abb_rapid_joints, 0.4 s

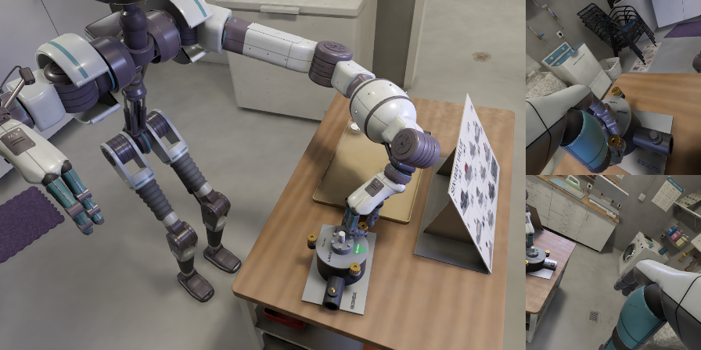R joints 103 94 -42 126 -88 88 -146, 496 -456 1293, 0 0 -100, 100 0 0, 119, tips 21 -14 152, 30 130 154, 6 130 155. L joints 97 25 -72 63 108 -83 -78, 812 55 923, 0 0 -100, 37 93 -1, 17, tips 21 -38 153, 34 -75 155, 9 -75 155. Torso joints 464. Base. Camera 1124 -569 1795, -52 49 -69, 76 64 -12
T_ROB_R: MoveAbsJ [103.1,94.1,-42.1,126.4,-87.9,87.6,-146.4], vmax, fine, tool0;
T_ROB_R: g_MoveTo 119.0;
T_ROB_R: Set_thumb [21.3,-13.6,151.9];
T_ROB_R: Set_index [29.9,129.6,153.6];
T_ROB_R: Set_middle [5.8,130.3,154.5];
T_ROB_L: MoveAbsJ [97.3,25.1,-72.2,63.1,107.9,-83.3,-78.3], vmax, fine, tool0;
T_ROB_L: g_MoveTo 16.6;
T_ROB_L: Set_thumb [20.6,-37.7,153.0];
T_ROB_L: Set_index [33.6,-74.9,154.9];
T_ROB_L: Set_middle [9.0,-74.7,154.7];
Set_torso [464.0];
Set_base [0.0,0.0,0.0];

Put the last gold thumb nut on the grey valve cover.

T_ROB_R: MoveAbsJ [103.2,94.2,-42.1,126.5,-87.9,87.6,-146.3], vmax, fine, tool0;
T_ROB_L: MoveAbsJ [96.1,28.2,-71.6,68.6,105.4,-76.3,-66.9], vmax, fine, tool0;
T_ROB_L: g_MoveTo 20.2;
T_ROB_L: Set_thumb [20.3,-35.2,152.9];
T_ROB_L: Set_index [33.8,-76.2,154.7];
T_ROB_L: Set_middle [9.2,-76.6,154.2];
